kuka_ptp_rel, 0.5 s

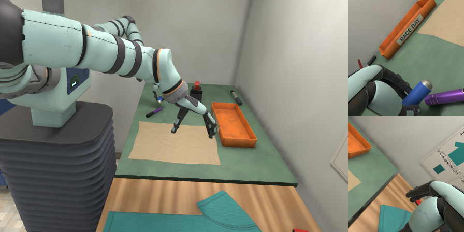R joints -54 138 64 112 93 -59 83, 506 -243 1037, 0 0 -100, 100 0 0, 81, tips 13 -10 103, 18 89 104, 3 90 105. L joints 68 96 -90 144 42 -64 109, 373 290 880, 1 0 -100, -100 1 -1, 17, tips 13 -23 104, 18 -52 105, 3 -52 105. Torso joints 236. Base. Camera 455 -740 1357, 0 87 -49, 100 4 6

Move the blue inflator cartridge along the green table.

R: PTP_REL {A1 -0.20, A2 -0.06, A3 0.18, A4 -0.22, A5 0.12, A6 0.02, A7 -0.30}
L: PTP_REL {A1 -17.46, A2 -22.85, A3 27.44, A4 -0.59, A5 15.92, A6 -32.77, A7 7.48}
L: GRIP(1.9)
